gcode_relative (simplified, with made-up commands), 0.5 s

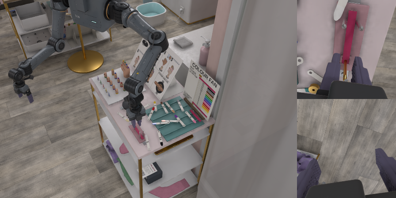R 526 -261 696, 0 0 -100, 0 -100 0, 94. L 438 579 841, 0 0 -100, 83 -55 0, 23. Base. Camera 1297 1164 2097, -60 -36 -71, -51 86 0

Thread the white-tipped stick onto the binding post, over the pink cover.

T2 G91 G1 X10.8 Y20.6 Z29.9 A-0.2 B-0.2 C-38.2 S22.8
